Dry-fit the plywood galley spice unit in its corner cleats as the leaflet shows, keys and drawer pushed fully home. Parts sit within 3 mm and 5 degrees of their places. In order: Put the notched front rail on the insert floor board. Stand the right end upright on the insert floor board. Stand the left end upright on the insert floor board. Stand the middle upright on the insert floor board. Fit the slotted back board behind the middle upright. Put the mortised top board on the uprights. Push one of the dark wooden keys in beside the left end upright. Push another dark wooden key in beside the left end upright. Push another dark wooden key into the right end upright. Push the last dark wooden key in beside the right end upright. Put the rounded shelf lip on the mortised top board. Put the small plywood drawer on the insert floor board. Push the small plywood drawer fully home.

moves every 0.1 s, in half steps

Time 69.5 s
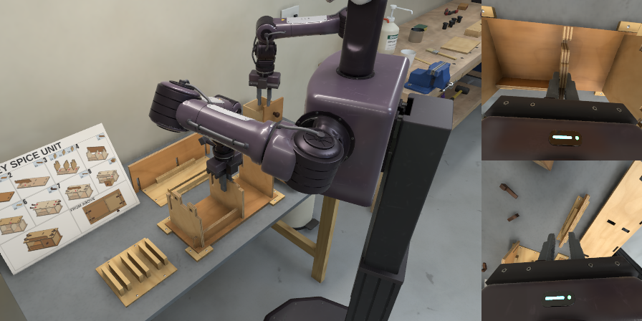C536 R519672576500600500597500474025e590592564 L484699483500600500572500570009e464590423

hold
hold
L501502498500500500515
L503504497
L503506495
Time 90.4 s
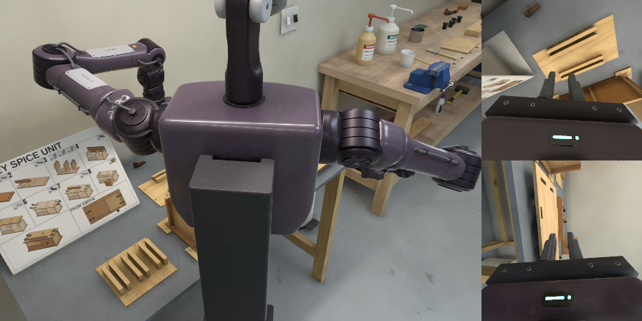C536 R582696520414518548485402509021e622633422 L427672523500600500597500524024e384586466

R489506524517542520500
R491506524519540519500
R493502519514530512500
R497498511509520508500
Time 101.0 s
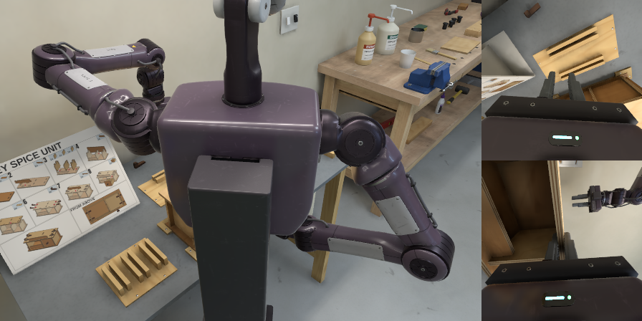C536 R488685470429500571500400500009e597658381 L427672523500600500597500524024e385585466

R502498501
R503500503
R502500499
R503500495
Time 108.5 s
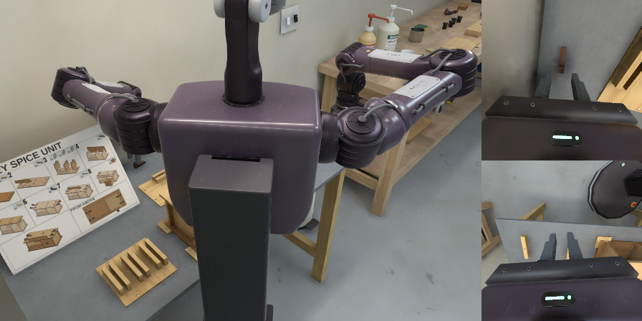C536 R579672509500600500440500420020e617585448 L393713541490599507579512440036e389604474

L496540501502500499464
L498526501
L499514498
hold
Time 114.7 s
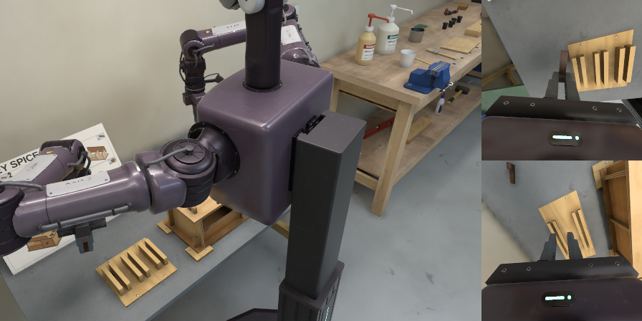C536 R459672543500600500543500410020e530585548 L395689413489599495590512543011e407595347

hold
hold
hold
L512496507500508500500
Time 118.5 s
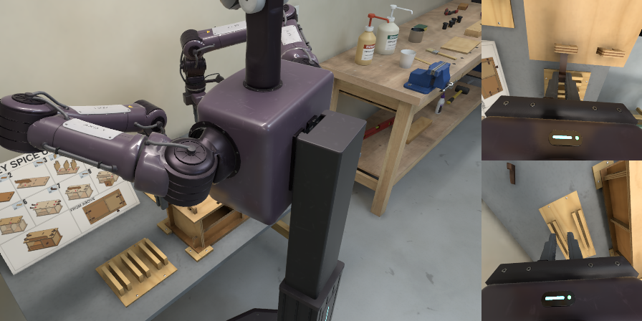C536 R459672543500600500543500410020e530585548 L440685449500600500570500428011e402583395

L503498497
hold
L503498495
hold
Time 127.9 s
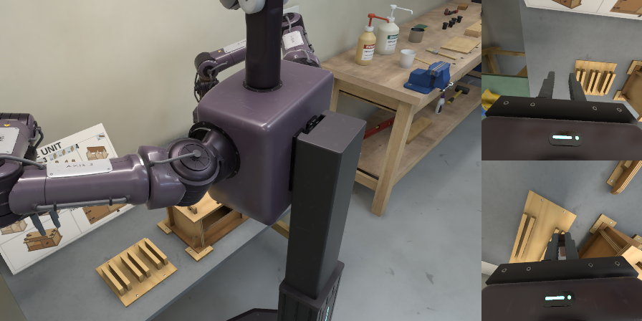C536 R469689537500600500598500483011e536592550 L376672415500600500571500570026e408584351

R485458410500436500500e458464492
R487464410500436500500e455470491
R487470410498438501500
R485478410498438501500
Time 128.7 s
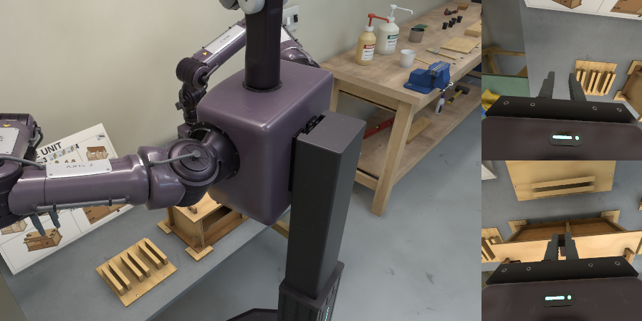C536 R461677497500600500568500573011e512581543 L376672415500600500571500570026e408584351

R485486410500436500500
R487486410500436500500
R488486412500438500500
R488488412498438501500
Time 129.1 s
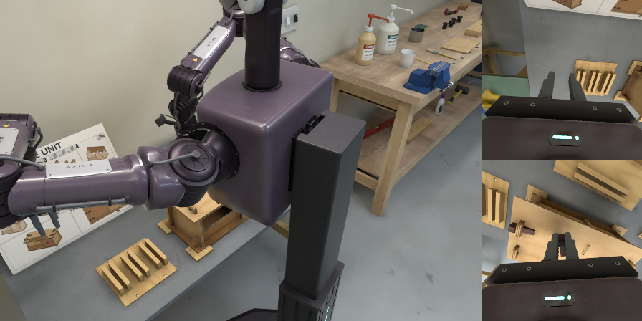C536 R458675476500600500525499597011e496576532 L376672415500600500571500570026e408584351

R488490412498438501500
R486492412498438501500e440484433
R486496412500436500500
R488500412500436500500
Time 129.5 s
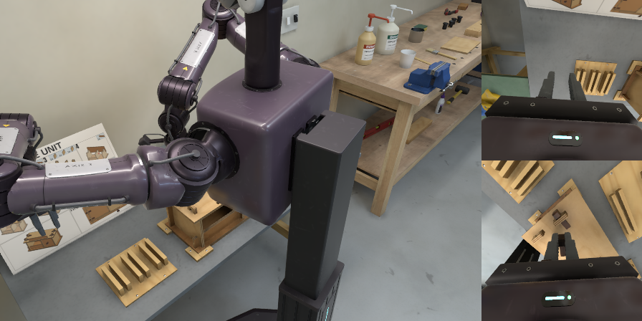C536 R454673456501600500476500597011e482573517 L376672415500600500572500570026e408584351

R488502412498438501500
R487506418498442501500
R491512430498450501500e465516440
R494526454498466501500
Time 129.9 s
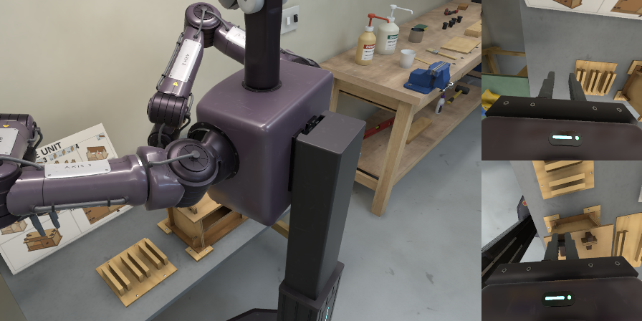C536 R451675438501600500436501577011e473574501 L376672415500600500571500570026e408584351

R500538479501484502500
R502534493501494502500
R502522499
R503510503
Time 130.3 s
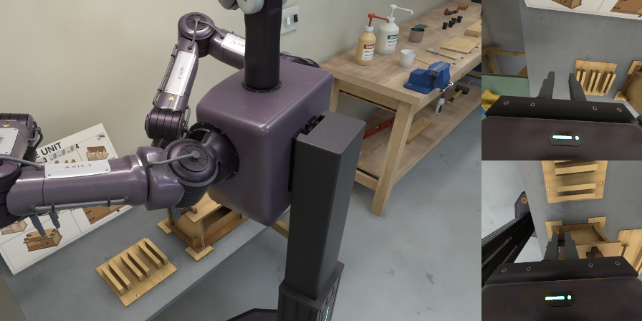C536 R451682435501600500430500571011e470578497 L376672415500600500572500570026e408584351

hold
R504500499
hold
hold
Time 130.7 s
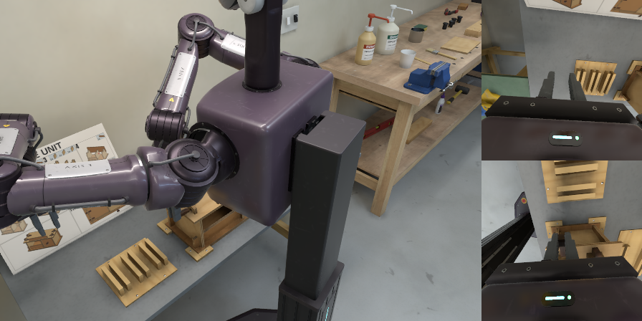C536 R451683435500600500430500572011e469578497 L376672415500600500571500570026e408584351

R502504501
R505508503
R505510503
R505510503
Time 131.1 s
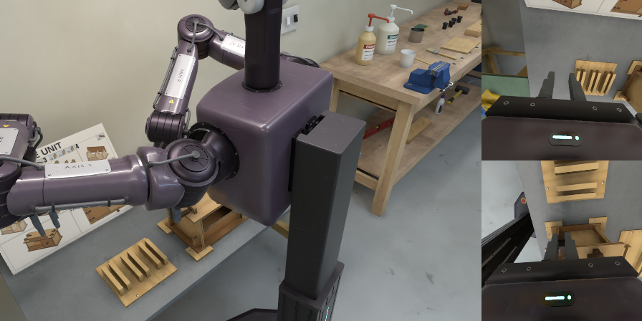C536 R451684435500600500430500572011e469579497 L376672415500600500571500570026e408584351

R507504502
R507500504
R506498506 L504498501
R506498506
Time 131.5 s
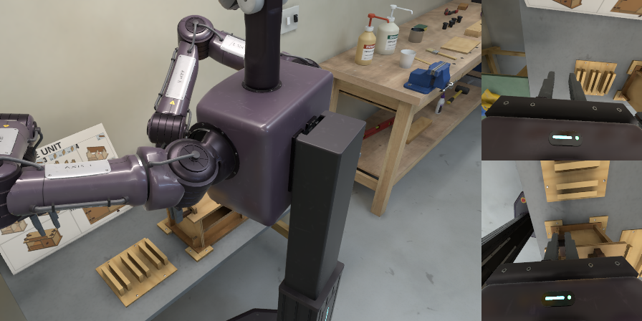C536 R452685436500600500430500572011e469579498 L376672415500600500571500570026e408584351

R505498503
R506500500
hold
R506498498
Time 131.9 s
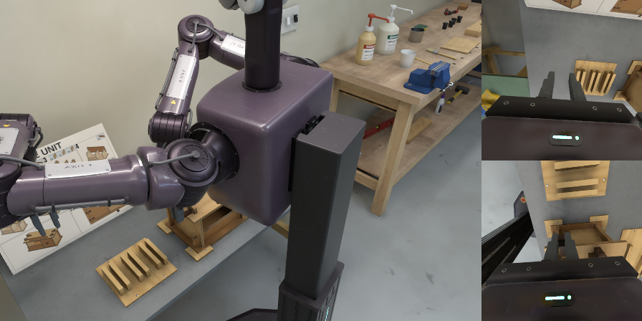C536 R452685436500600500430500572011e469579498 L376672415500600500572500570026e408584351

hold
hold
hold
R503500503
R502500506
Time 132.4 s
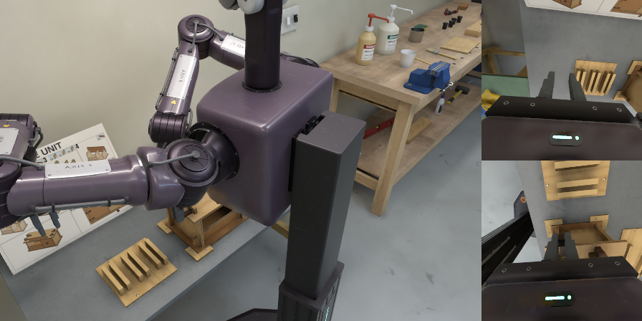C536 R453685436500600500430500572011e469579498 L376672415500600500571500570026e408584351

hold
hold
R504498501
R506498500
R506498500
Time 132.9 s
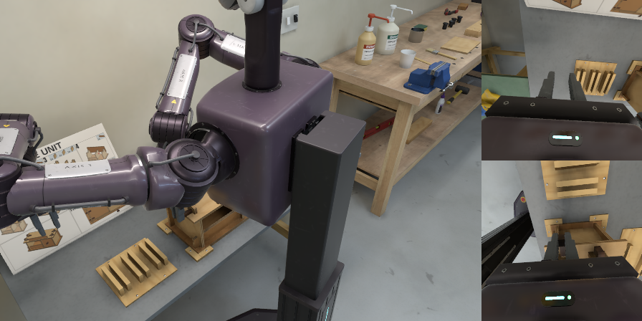C536 R453685437500600500430500572011e470579499 L376672415500600500571500570026e408584351

R507498504
R511500507
R511500507
R511498507
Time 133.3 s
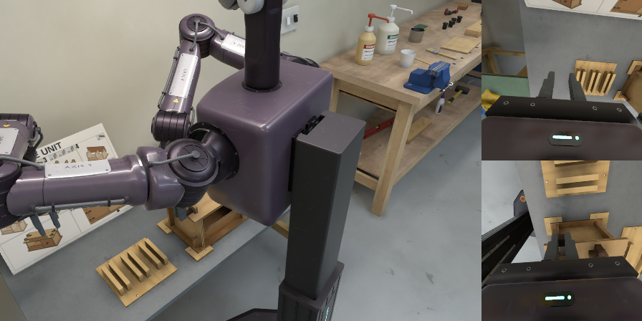C536 R454685438500600500430500572011e470579500 L376672415500600500571500570026e408584351

R511498509
R511500507
R511500507
R511498507
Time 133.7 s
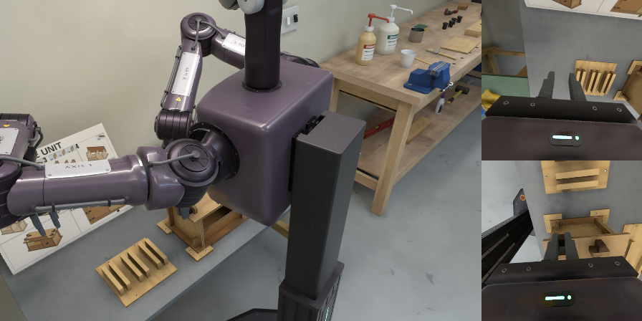C536 R456685440500600500430500572011e471579502 L376672415500600500571500570026e408584351

R511498507
R511498507
R511500509
R511500509
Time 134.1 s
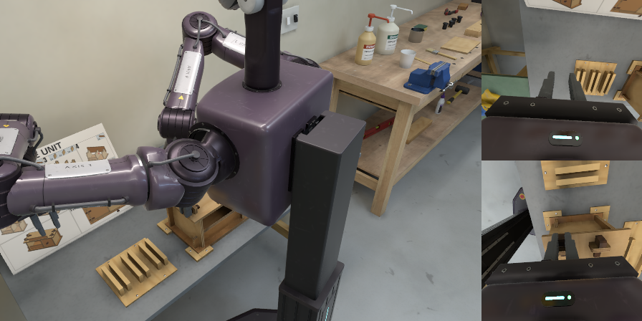C536 R457685441500600500430500572011e472579503 L376672415500600500571500570026e408584351

R511500507
R511498507
hold
hold
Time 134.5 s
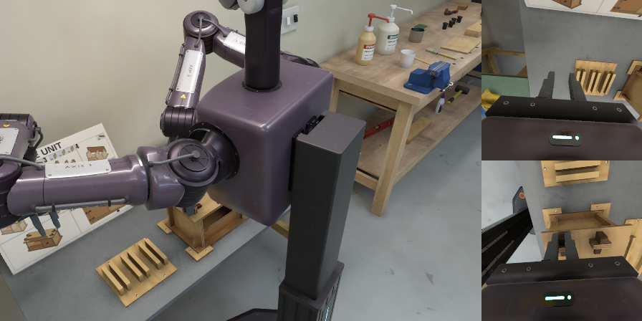C536 R459685442500600500430500572011e472579505 L376672415500600500571500570026e408584351

hold
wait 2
R505500503
hold
hold
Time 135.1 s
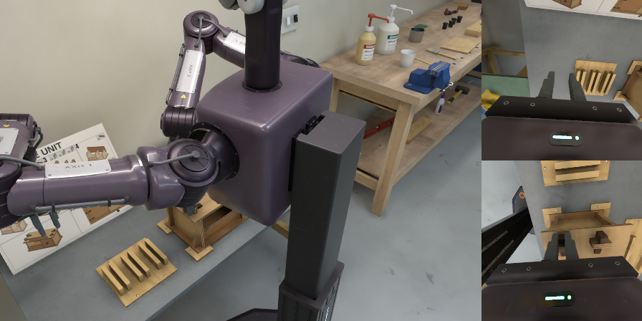C536 R459685443500600500430500572011e472579505 L376672415500600500571500570026e408584351

hold
R502498501500500500515
hold
hold
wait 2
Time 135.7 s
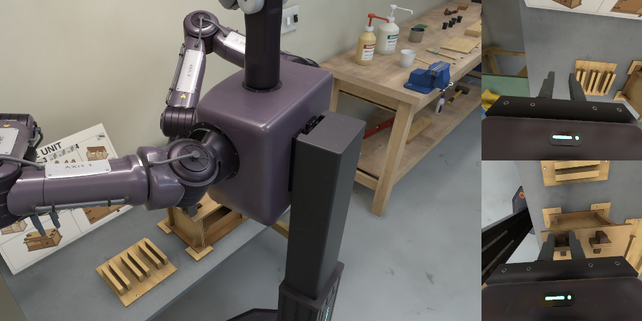C536 R459685443501600500430500572026e472579505 L376672415500600500571500570026e408584351

hold
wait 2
R502488499
R502474499500500500510
R504462501
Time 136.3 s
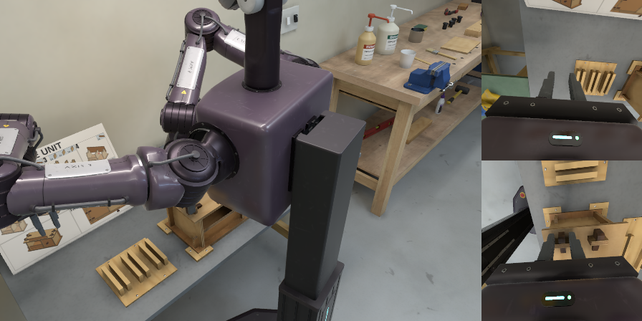C536 R459681443501600500430500572026e473577505 L376672415500600500571500570026e408584351

R504460505500502500500
R507472531498510501500
R512488559498520501500
R513496584499528502500
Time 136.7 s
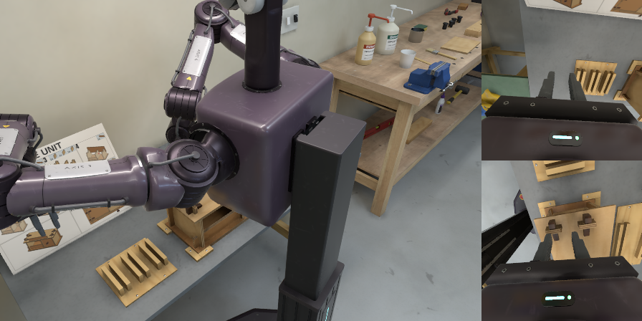C536 R460676452500600499438500579036e479574513 L376672415500600500571500570026e408584351

R518500599499532502500e566496578
R519506603499534502500e574500578
R518510601499534502500e576510571
R518512599499534502500e581512565
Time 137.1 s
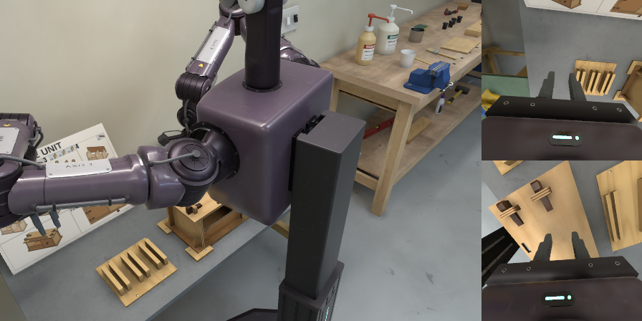C536 R463678475498600498461501592036e495574531 L376672415500600500571500570026e408584351

R518512599501534504500
R517512602501534504500
R517512604499534502500
R517514604501534502500
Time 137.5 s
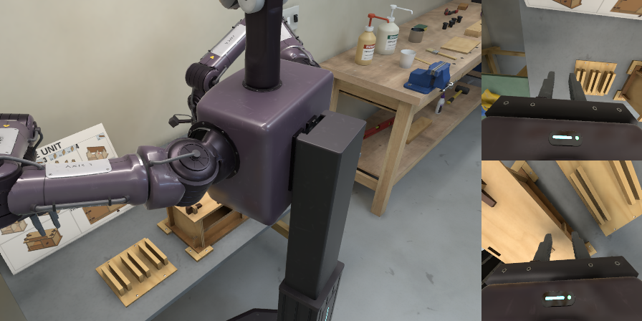C536 R466681497495600498487501599036e516578543 L376672415500600500571500570026e408584351

R517514604501534504500
R517514602501534504500
R518516601501532504500e578536516
R518518601501532504500e568548510
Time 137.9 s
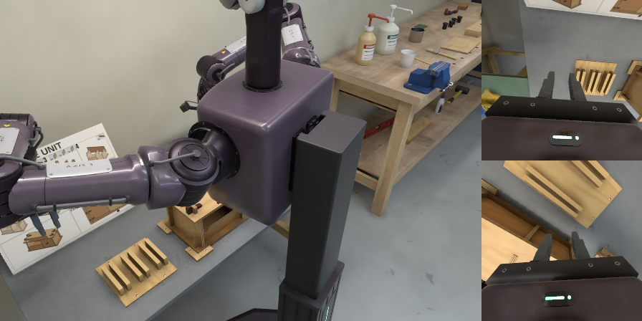C536 R470685520492600500513501599036e535585548 L376672415500600500571500570026e408584351

R518520599501534502500e554544506
R517522602502534501500
R517522602503534503500
R516522600503534503500e529526499
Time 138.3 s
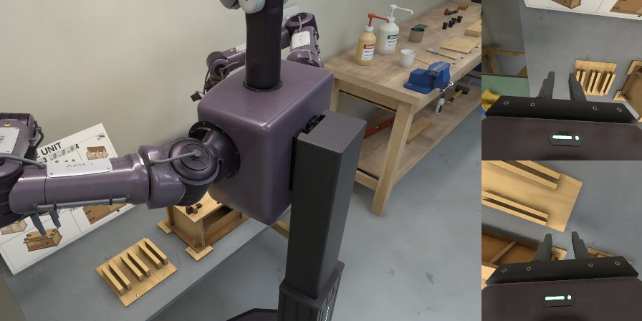C536 R473690543491600503538501592036e547592549 L376672415500600500571500570026e408584351

R516522600503534503500e521526500
R518522599503532503500e508514500
R516520600503532503500e498506501
R516520600503534503500
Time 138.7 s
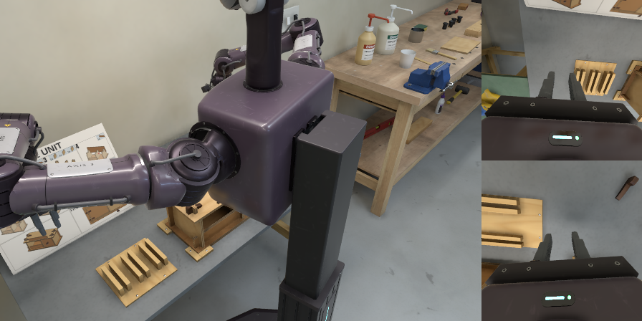C536 R476695566490599507561500580036e550596549 L376672415500600500571500570026e408585351

R515520598503534503500
R516520600503534503500
R518520599503534503500
R518522599504532501500
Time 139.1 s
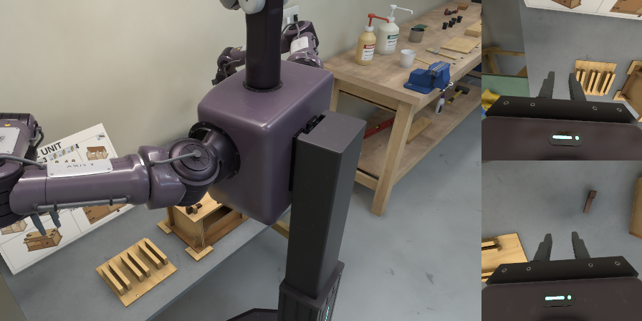C536 R480700589491599511579501561036e547599550 L376672415500600500571500570026e408585351

R515520598504532501500
R515518590505530503500
R513516578503528503500
R511510555502520501500
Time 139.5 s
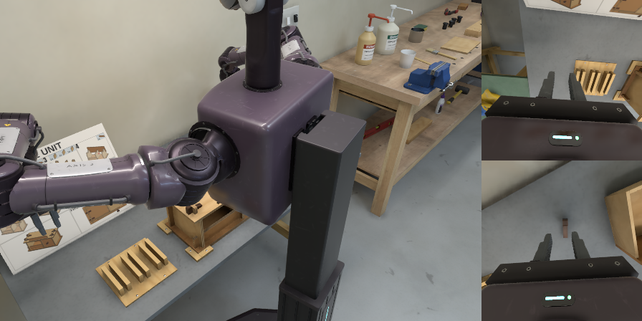C536 R483705608493599515591501542036e537603550 L376672415500600500571500570026e408585350

R506504532502510499500
R504500511502504499500
hold
hold
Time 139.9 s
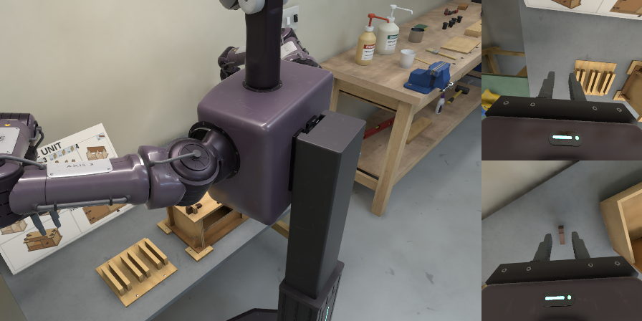C536 R483706611493599516592500539036e534604550 L376672415500600500571500570026e408585350

hold
hold
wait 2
R501498496
hold
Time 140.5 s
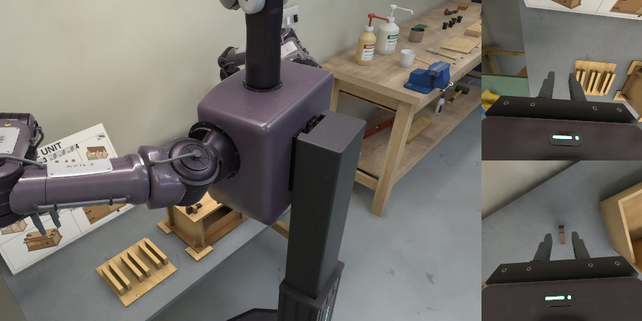C536 R483706611493599516592500539036e534604550 L376672415500600500571500570026e408585350

R501496496
hold
hold
R502506499
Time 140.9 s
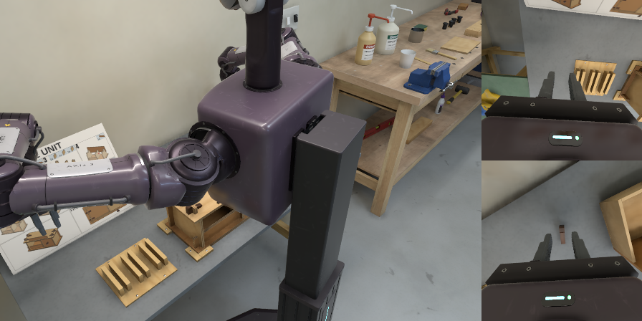C536 R483706611493599516592500539036e534604550 L376672415500600500571500570026e408585350

R500518500
R497534503
R495546506
R497548505
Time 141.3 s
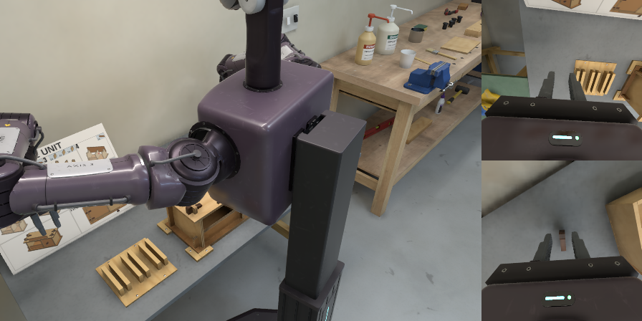C536 R482714613494599516592500539036e529609549 L376672415500600500571500570026e408585350

R497540503502502501464
R501526502
R502512499500500500500
R502502499
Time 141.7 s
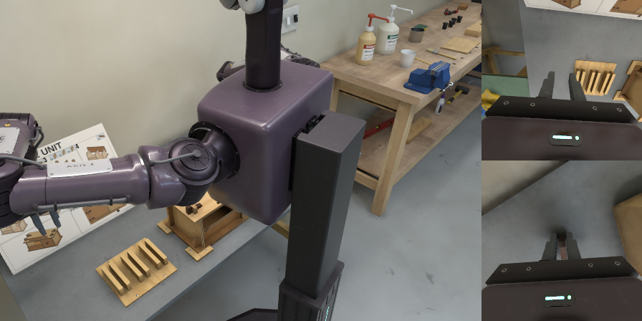C536 R481720614493599516592500539012e525614548 L376672415500600500571500570026e408585350

R501500498
hold
hold
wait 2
R501492498
